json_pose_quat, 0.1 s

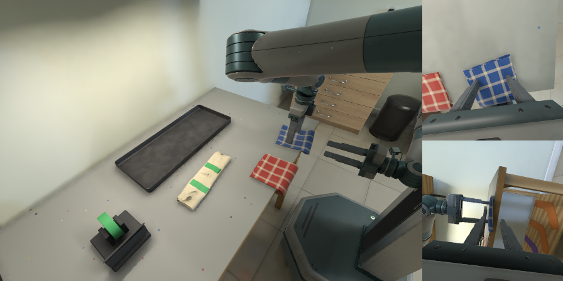R 255 16 786, 99 0 -10, -10 0 -99, 44. L 398 24 797, 0 0 -100, -2 -100 0, 79. Base. Camera 259 740 1378, 47 -57 -67, -79 -61 -5
{"right": {"position": [0.255, 0.016, 0.786], "rotation": [0.473, -0.523, 0.527, -0.474], "gripper": 0.044}, "left": {"position": [0.398, 0.024, 0.797], "rotation": [0.002, -1.000, 0.012, 0.000], "gripper": 0.079}, "base": [0.000, 0.000, 0.000]}

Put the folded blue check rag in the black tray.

{"right": {"rotation": [0.472, -0.524, 0.526, -0.474]}, "left": {"position": [0.395, 0.024, 0.796], "rotation": [-0.002, -0.999, 0.047, 0.002]}}
